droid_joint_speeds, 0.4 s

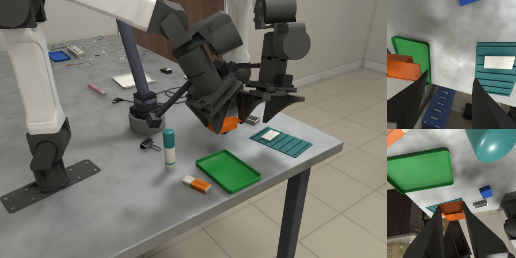R joints 52 1 112 40 73 -27, 249 -3 97, 4 53 -85, -99 11 3, 35. L joints 32 -3 117 51 81 18, 274 116 80, 13 -27 -95, 28 93 -23, 71. Camera 684 -465 440, -64 60 -48, 69 72 -2

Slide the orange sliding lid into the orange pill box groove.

[0.00, 0.00, 0.00, -0.02, -0.01, 0.00, 0.68, 0.10, 0.03, -0.04, -0.03, 0.01, 0.09, 0.04]
